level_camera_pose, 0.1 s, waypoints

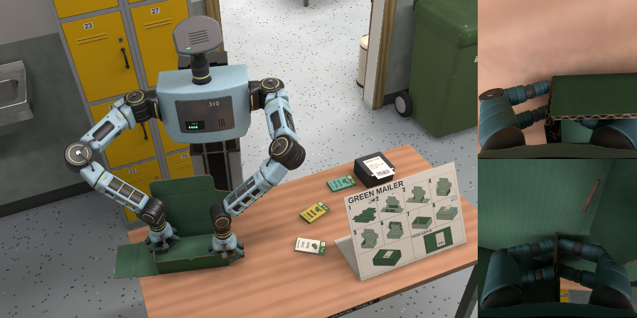R -387 1411 1155, -1 99 11, -92 4 -39, 0, tips 19 -7 108, 19 6 108, -19 7 102, -19 -5 102. L -154 1415 1082, 1 100 -6, -100 1 -4, 13, tips 18 16 107, 19 -13 107, -19 -11 106, -19 10 106. Base. Camera 2223, -5 65 75, 100 8 0
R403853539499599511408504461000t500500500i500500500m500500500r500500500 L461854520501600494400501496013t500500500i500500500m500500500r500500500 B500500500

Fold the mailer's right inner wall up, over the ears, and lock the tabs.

R403855539501600509408504462000t500508493i500488489m500488497r500510498 L461854521501600494400501496000t500492494i500513489m500513490r500489491
